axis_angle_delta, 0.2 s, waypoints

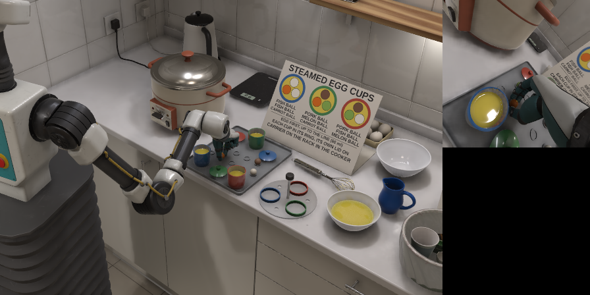R 523 -370 20, 0 0 -100, 99 13 0, 15, tips 15 31 124, 24 61 125, 6 61 125, -10 40 65, -21 39 59. Base. Camera -952 -1046 1236, 73 34 -59, 42 -91 0

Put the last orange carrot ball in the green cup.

position: 0.0 0.0 2.0; rotation: 0.02 0.85 -0.52 0.8; gripper: 0.0; thumb: 0.1 1.2 -0.3; index: -0.1 -0.7 -0.2; middle: -0.1 -0.6 -0.3; ring: 0.0 0.0 -0.4; little: 0.1 0.1 -0.4
base: 0.0 0.1 0.0
